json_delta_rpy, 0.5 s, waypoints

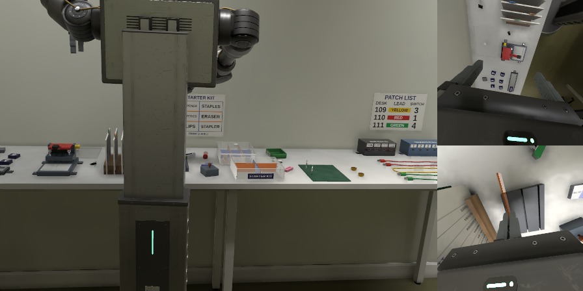R 479 7 856, 0 1 -100, 11 -99 -1, 1. L 440 389 1300, 0 0 -100, -100 -4 0, 110. Base. Camera -1426 -158 1431, 96 -2 -27, -1 -100 4

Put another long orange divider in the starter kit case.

{"right": {"position": {"x": -24.0, "y": -101.2, "z": 38.7}, "rotation": {"roll": -0.3, "pitch": 0.1, "yaw": -22.6}, "grip": 0.00}, "left": {"position": {"x": -0.1, "y": -0.3, "z": 0.1}}}
